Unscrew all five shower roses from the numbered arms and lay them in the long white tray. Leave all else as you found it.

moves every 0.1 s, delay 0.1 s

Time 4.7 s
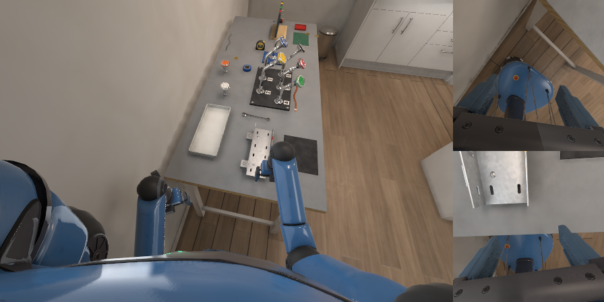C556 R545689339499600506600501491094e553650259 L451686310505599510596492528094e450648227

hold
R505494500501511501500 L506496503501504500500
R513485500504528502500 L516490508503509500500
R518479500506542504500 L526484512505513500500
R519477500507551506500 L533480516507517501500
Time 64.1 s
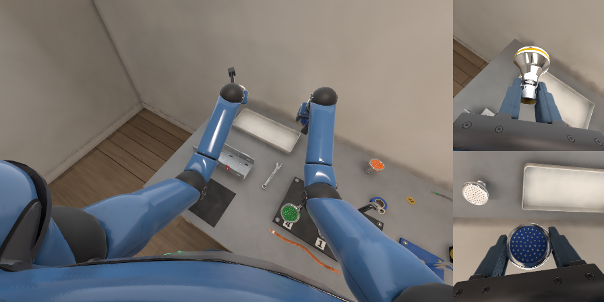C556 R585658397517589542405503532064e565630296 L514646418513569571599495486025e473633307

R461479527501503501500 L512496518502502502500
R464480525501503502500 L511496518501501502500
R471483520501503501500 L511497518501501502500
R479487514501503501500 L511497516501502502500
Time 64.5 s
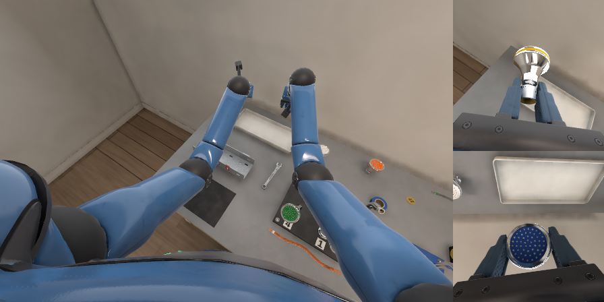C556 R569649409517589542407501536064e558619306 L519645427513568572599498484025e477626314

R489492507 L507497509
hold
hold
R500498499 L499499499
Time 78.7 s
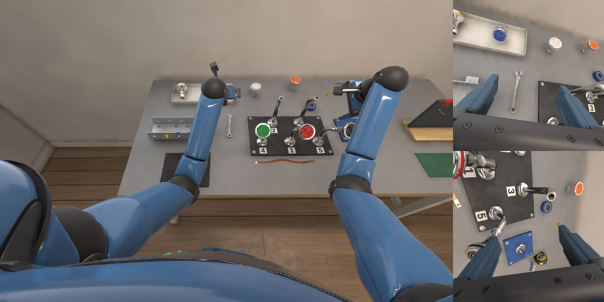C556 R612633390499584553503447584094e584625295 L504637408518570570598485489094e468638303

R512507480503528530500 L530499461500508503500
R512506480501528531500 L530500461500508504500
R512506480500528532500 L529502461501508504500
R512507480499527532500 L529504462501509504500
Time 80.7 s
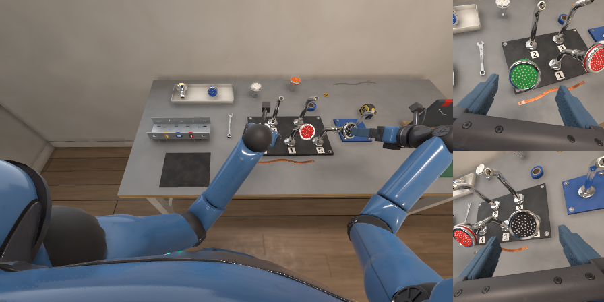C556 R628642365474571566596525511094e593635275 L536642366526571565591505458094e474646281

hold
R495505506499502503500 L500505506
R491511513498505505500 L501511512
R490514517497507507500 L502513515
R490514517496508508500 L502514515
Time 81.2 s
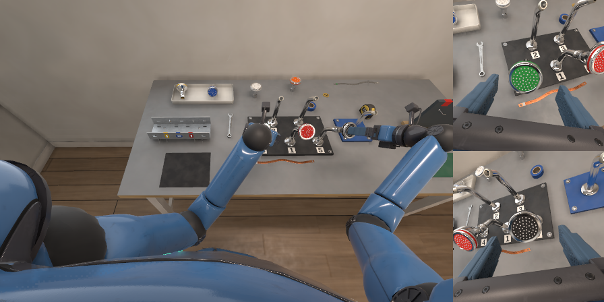C556 R626644368473571566595529507094e592635276 L536645369526571565591505458094e474646282

R491513515496509508500 L502514514501500500500
R492513513497509508500 L503513512
R495510510497508508500 L503509508
R497506506498506506500 L502505505500500501500
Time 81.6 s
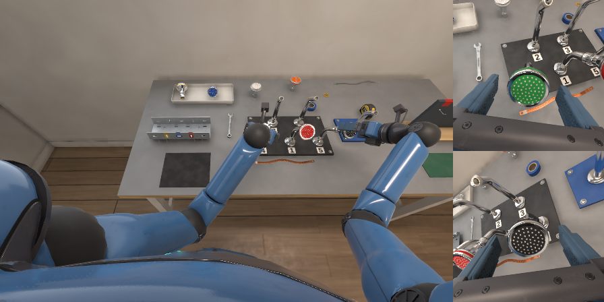C556 R622651375473571565591541493094e590634278 L537651375526571566591505458094e474645283

R499502502499504503500 L501502503
L500501501
R500499500
hold
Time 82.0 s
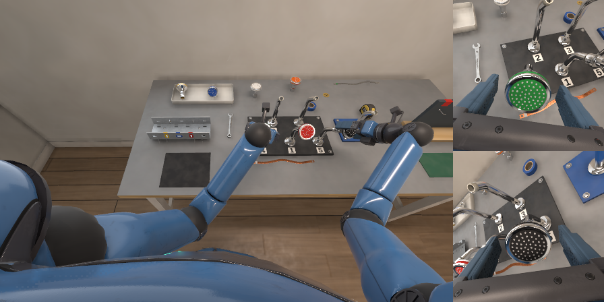C556 R621652377473571565588546486094e589634279 L538652376526571566591506458094e474645284

R500499500500500500460 L500499500500500500460
hold
hold
hold
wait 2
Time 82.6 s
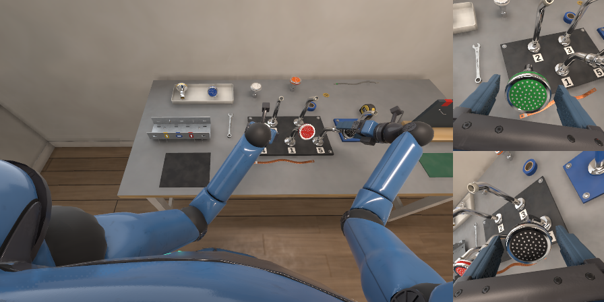C556 R621652377473571565588546486079e589634279 L538652376526571566591506458082e474645284

hold
L500500499
R499500500501497497500 L500500499499498497500
R499500500507483485500 L500500499494484484500
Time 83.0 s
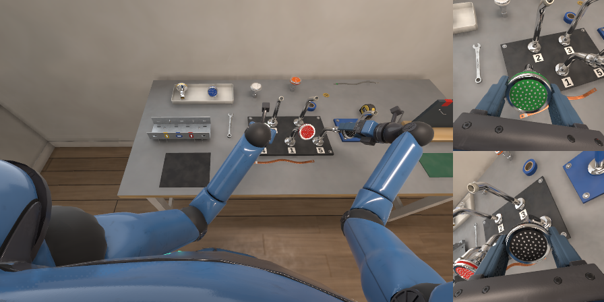C556 R621652377473571565588546486064e590634279 L538652376526571566591506458064e474645284

R500499500512468471500 L500500499489469471500
R500499500514462465500 L500500499487462464500
R500500500515461464500 L500500499486461463500
R500499500515461464500 L500500499486462464500
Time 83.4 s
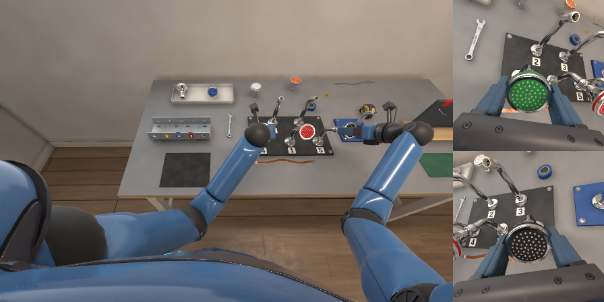C556 R621652377473571565596511527064e590634279 L538652376526571566595468497064e474645284

R500499500515461465500 L500500499486462464500
R500499500515461465500 L500500499486462463500
R500499500515461464500 L500500499486461463500
R500499500515461464500 L500499499486461463500
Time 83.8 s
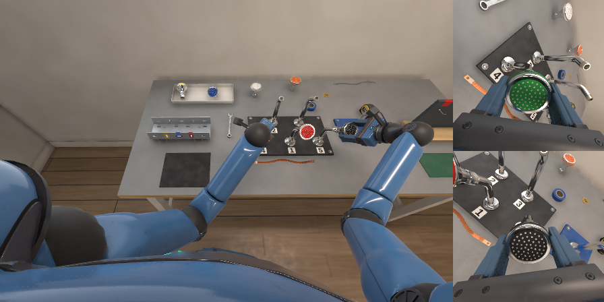C556 R621652377473571565555456571064e590634279 L538652376526571566550432554064e474645284

R500499500515461464500 L500499499487462464500
R500499500515461465500 L500499499487462464500
R500499500515461465500 L500499499487461464500
R500499500515462464500 L500499499487461464500
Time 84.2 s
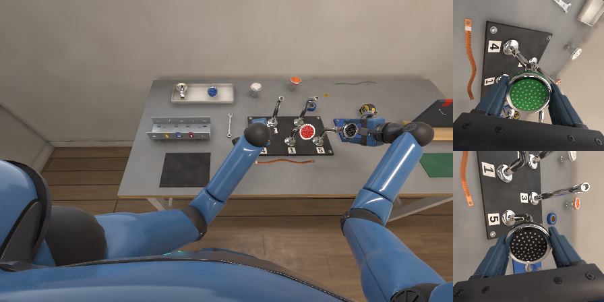C556 R621652377473571565468429563064e590634279 L538652376526571565463445575064e474645284

R500499500515462464500 L500499499487461464500
R500499500515461464500 L500499499486461464500
R500499500515461464500 L500499499486461464500
R500499500515462465500 L500499499486461464500
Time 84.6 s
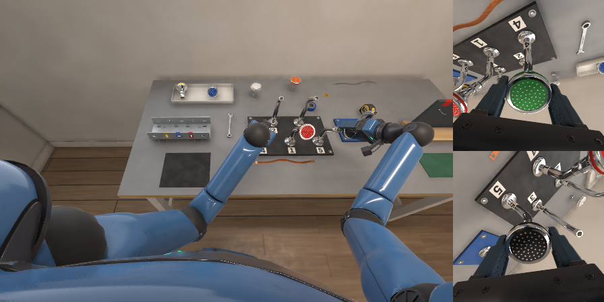C556 R621652377473571565416450520064e590634279 L538652376527571565413488548064e474645284

R500499500514462465500 L500499499486461465500
R500499500515461464500 L500499499486461465500
R500499500515461464500 L500499499486461464500
R500499499515461464500 L500499499486461464500
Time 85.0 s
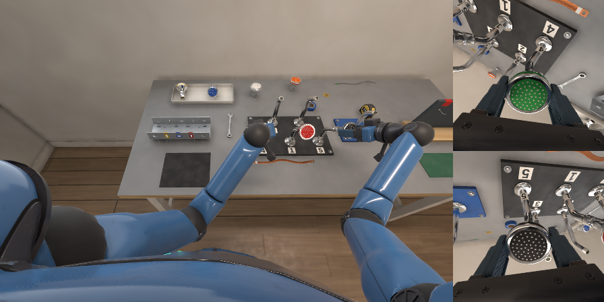C556 R622652377473571565409503459064e590634279 L538652376527571566411544489064e474645284

R500498499515461464500 L499498499486461465500
R500498499515461465500 L499498498486461464500
R500497498515462465500 L499498498486461464500
R500497498515461464500 L499497497486461464500
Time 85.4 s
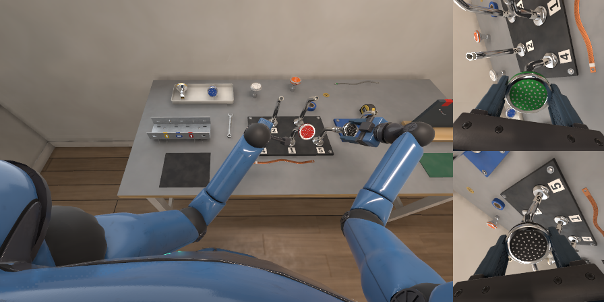C556 R621652376473571565462554425064e589634278 L538652376526570566467571437064e474645283

R500497497515461464500 L499497497486461464500
R501496497515462464500 L498496496486462464500
R501496496514464467500 L498496496487464467500
R501496496509478479500 L498496496492478479500
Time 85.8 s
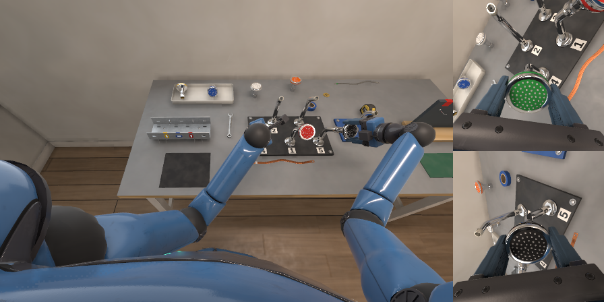C556 R621652376473571565548569445064e589634278 L538652375526571566553546429064e474645283

L498496496497492493500
R501496497501499499500
hold
hold
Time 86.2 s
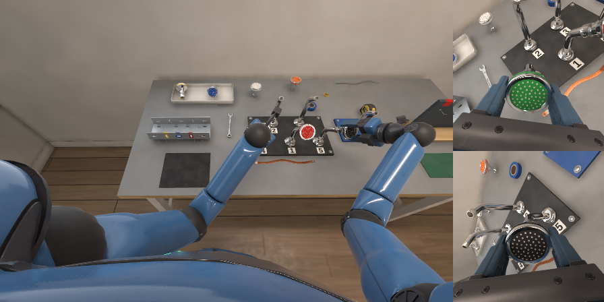C556 R621652376473571565563564456064e589634278 L538652375526571566567535435064e474645283

R501496496500501500512 L498496496500501500512
hold
hold
hold
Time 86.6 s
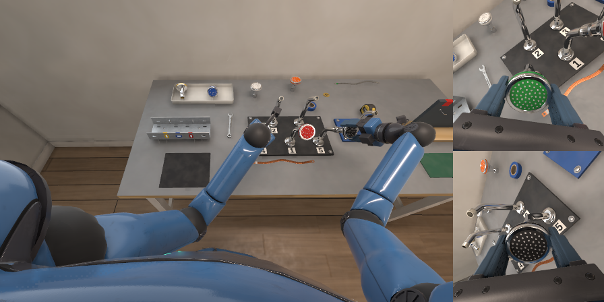C556 R621652376473571565563564456064e589634278 L537652375526571565567535435064e474645283

hold
hold
R500501501499503503500 L501501501501503503500
R500501502493517516500 L501501501507517516500
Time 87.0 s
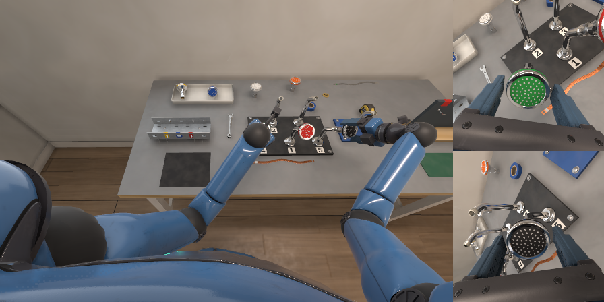C556 R622651376473571565562565455076e590635279 L537651375526571566566536434076e474645284

R499501501487533531500 L500500501512533531500
R499500500485540537500 L499499500515540538500
R499499499484541538500 L500499499515541538500
R500499499484541538500 L500500499515541538500
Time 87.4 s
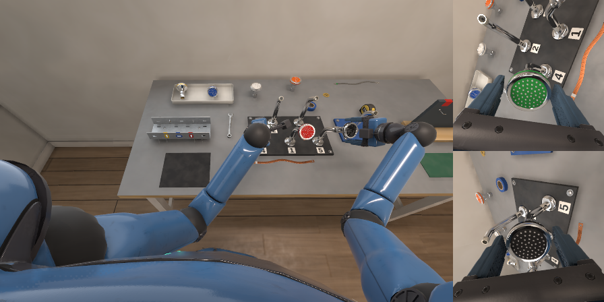C556 R622651376473571565500568427076e590634279 L537651375526571566506567426076e474645284

R500500500484541538500 L500500501515541538500
R500501501484541538500 L500501501515541539500
R500500501484542538500 L500500500515541539500
R500499500485542538500 L500500500515541538500
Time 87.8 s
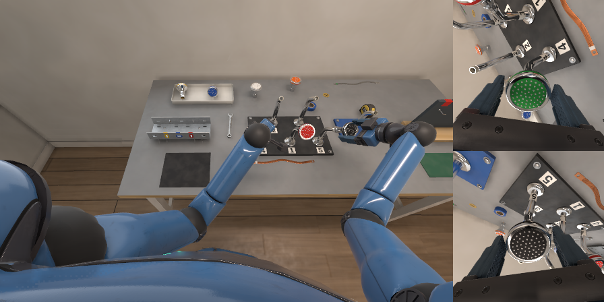C556 R622652376473571565425527439076e590634279 L538652375526571566429560463076e474645284

R499499500485541538500 L500500500515542538500
R499500500484541538500 L500500500515542539500
R500500500484541538500 L500500500515541539500
R500500500484541538500 L500500500515541538500
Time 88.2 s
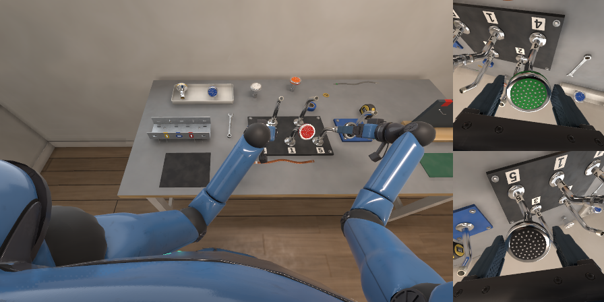C556 R622652376473571565406467497076e590634279 L538652376526571566405509529076e474645284

R500500500485541538500 L500500500515541538500
R499500500485541538500 L500500501515541538500
R500500500484542538500 L500500500515541539500
R500500500484541538500 L500500500515541539500
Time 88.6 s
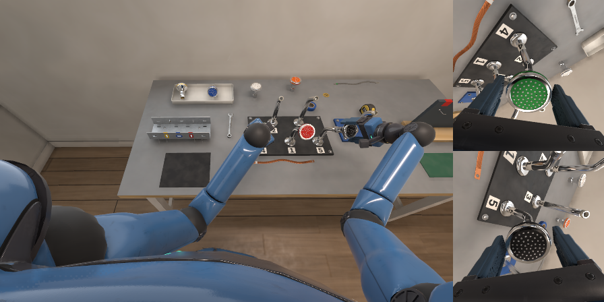C556 R622652376473571565456431557076e590634279 L538652376526571566451451572076e474645284

R499500500485541538500 L500500500515541538500
R500500500485542538500 L500500500515541538500
R500500501484541538500 L500500500515541538500
R500500501484541539500 L500500500515542538500
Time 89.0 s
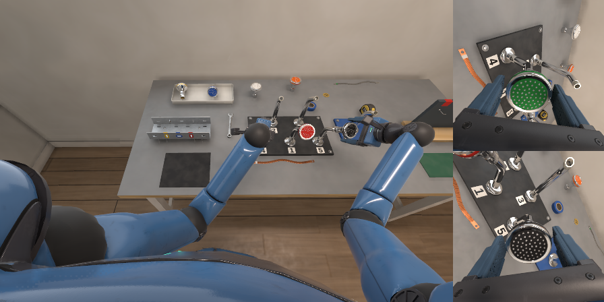C556 R622652376473571565539446575076e589635279 L538652376526571566534430563076e474645284

R499500500486539536478 L500500501514539536478
R500500499491524522500 L500500500509524522500
R500499500497508507500 L500499500504508507500
R500499500 L500499500501501501500
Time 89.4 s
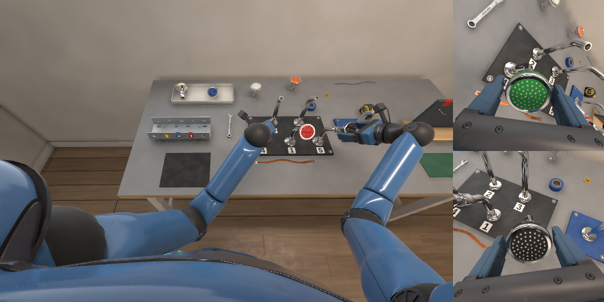C556 R622652377473571565584484552066e590634279 L538652376526571566581447525069e474645284

hold
hold
R500499500501497497500 L500500500499497497500
R500499500507483484500 L500500500493482484500
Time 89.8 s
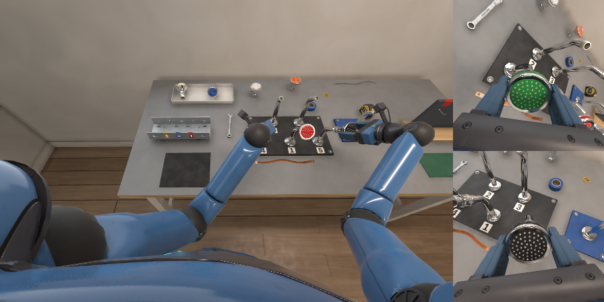C556 R622652377473571565583483553064e590634279 L538652376526571566581446525064e474645284

R500499500513467469500 L500499500488467469500
R500499500515460463500 L500500499485460463500
R499499500516459462500 L500499499485459462500
R499499500516459462500 L500500499485459462500
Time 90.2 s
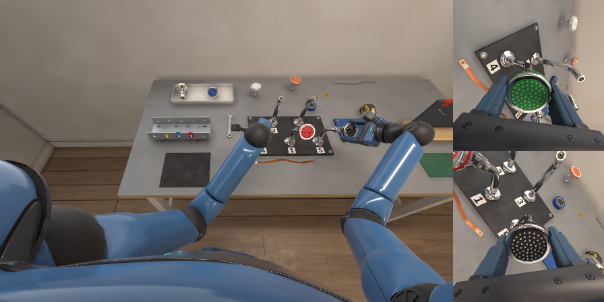C556 R622652377473571565533443575064e590634279 L538652376526571566528429565064e474645284

R500499500516459462500 L500500499485459461500
R500499500516458462500 L500500499485459461500
R499499500516458462500 L500500499485458461500
R499499500516459462500 L500500499485459462500
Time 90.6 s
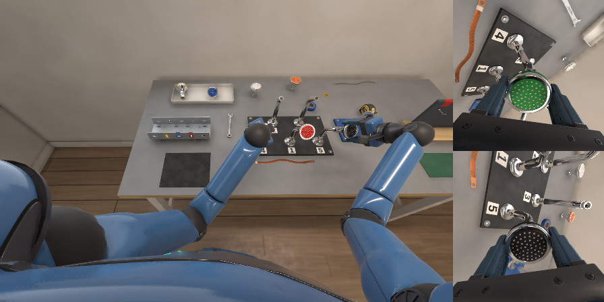C556 R622652377473571565442434548064e590634279 L538652376526571566437461567064e474645284

R500499500516459462500 L500500499485459462500
R500499500516458462500 L500500499485458461500
R499499500516458462500 L500500499485459461500
R499499500516458462500 L500500499485459462500
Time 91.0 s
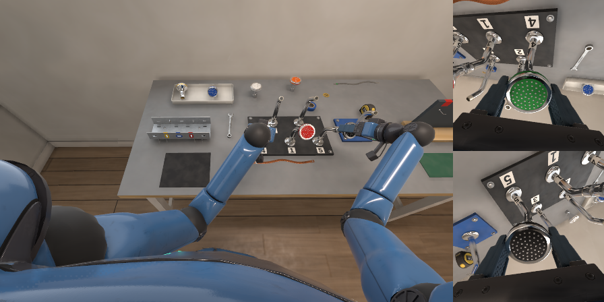C556 R622652376473571565404479484064e590634279 L538652376526571566404521515064e474645284

R499499500516459462500 L500500499485459462500
R500499499515459462500 L500499499485459461500
R500499499515459462500 L500499498485459461500
R500498498516458462500 L500498498485459461500
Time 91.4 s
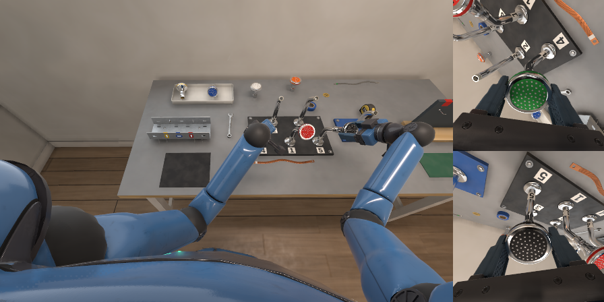C556 R622652376473571565429532437064e589634279 L538652376526571566434563459064e474645284

R500498498516458462500 L500498497485459461500
R500497498515459462500 L499497497485459461500
R500497497515459462500 L499497497485459462500
R501496497516458462500 L499496496485458461500
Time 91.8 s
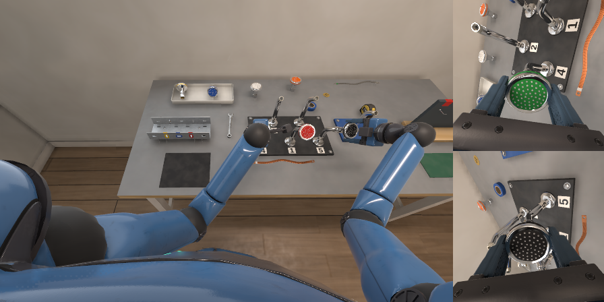C556 R621652376473571565517570431064e589635278 L537652375526571565523561424064e474645283

R501496496514461464500 L499496496486461464500
R501496496509476477500 L499496496492476478500
hold
L499496496500499499500
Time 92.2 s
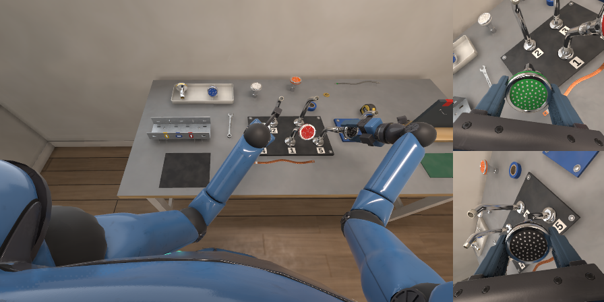C556 R621652375473571565562565456064e589634277 L537652375526571565567536435064e474645283

hold
R501496497500500500512 L499496496501500500512
hold
hold
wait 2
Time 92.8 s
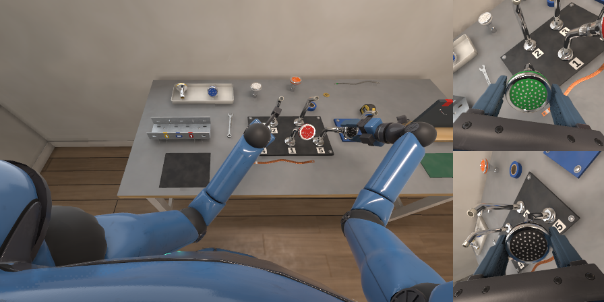C556 R622651376473571565563565456072e590634278 L538651375526571566567535435076e474645283

hold
R500501501499503502500 L500500502501503503500
R499501501493518516500 L500500502506517516500
R499500500487533531500 L499500500512533531500
